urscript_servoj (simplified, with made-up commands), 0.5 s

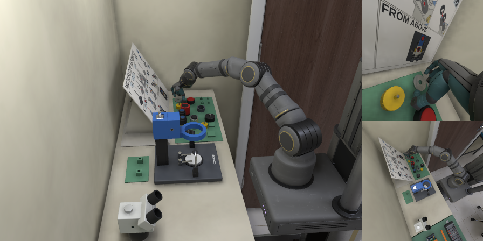R joints 68 57 23 59 -36 33 24, 420 -527 828, 0 0 -100, 49 -87 0, 31, tips 13 9 91, 13 69 91, 5 36 62. Torso joints 463. Base. Camera 468 766 1597, -4 -82 -57, -100 6 -2
servoj([1.1914, 0.9904, 0.4089, 1.0257, -0.6297, 0.5731, 0.4129])
rq_move(158)
set_thumb([0.013, 0.009, 0.091])
set_index([0.013, 0.069, 0.091])
set_middle([0.005, 0.036, 0.062])
set_torso([0.463])
set_base([0.000, 0.000, 0.0000])

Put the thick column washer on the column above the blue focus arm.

servoj([1.1883, 0.9979, 0.4002, 1.0309, -0.6307, 0.5589, 0.4175])
set_thumb([0.013, 0.010, 0.091])
